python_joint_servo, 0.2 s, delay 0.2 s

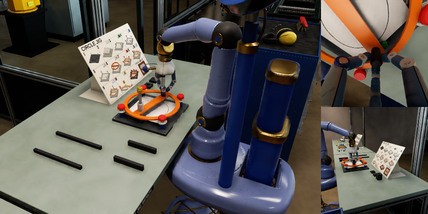R joints 25 -11 -1 123 0 68 52, 317 -123 88, 0 0 -100, 22 -97 0, 15, tips 0 -15 146, 14 14 147, -9 8 145. Torso joints 376. Base. Camera -182 974 747, 36 -77 -53, -90 -43 0
arm.servo_j([0.431, -0.199, -0.013, 2.143, -0.004, 1.193, 0.903])
arm.gripper.move(0.015)
arm.move_thumb(0.000, -0.015, 0.146)
arm.move_index(0.014, 0.014, 0.147)
arm.move_middle(-0.009, 0.008, 0.145)
torso.move(0.376)
base.move(0.000, 0.000, 0.000)

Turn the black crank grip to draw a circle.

arm.servo_j([0.524, -0.336, 0.088, 2.256, 0.027, 1.221, 1.282])
arm.gripper.move(0.001)
arm.move_thumb(0.001, -0.003, 0.140)
arm.move_index(0.005, -0.006, 0.139)
arm.move_middle(-0.007, 0.008, 0.144)
